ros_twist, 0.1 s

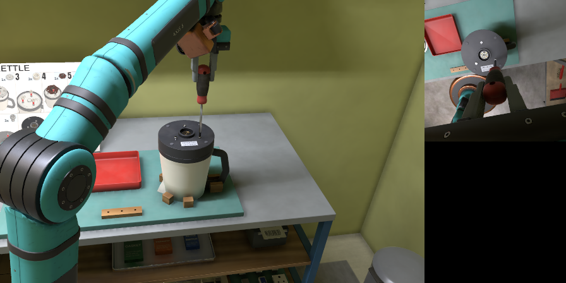R 353 -535 396, -1 0 -100, -36 -93 0, 31. Base. Camera -412 10 811, 67 -51 -54, -57 -82 7

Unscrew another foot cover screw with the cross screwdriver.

twist: {linear: {x: 0.005, y: -0.001, z: 0.000}, angular: {x: -0.02, y: 0.01, z: 1.98}}
gripper: {position: 0.022}
cmd_vel: {linear: {x: 0.000, y: 0.000}, angular: {z: 0.00}}
